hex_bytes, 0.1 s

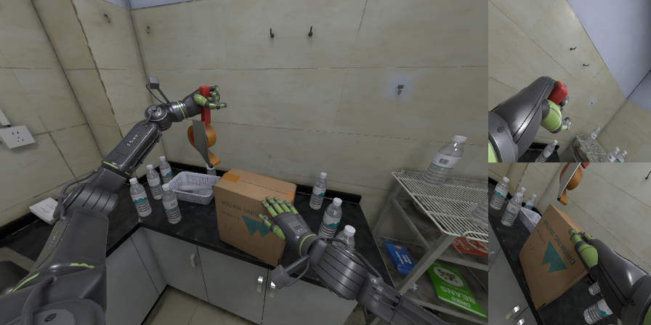R 96 425 332, -14 88 44, -28 -47 84, 30, tips 56 103 74, 27 143 97, 5 153 102, -17 145 97, -40 123 85. L -67 62 589, 99 -3 -12, -10 36 -93, 2, tips -4 -24 121, 21 -45 80, 11 -38 65, -8 -35 63, -20 -33 62. Base. Head 29 28. Camera 1463, 0 47 88, 100 0 0

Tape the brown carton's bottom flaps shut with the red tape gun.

800800800800800800D828008008008008008008008008008008008008008008007A38227F582F82E7E8FD6800800800800800800800800800800800800800800800800800800800800
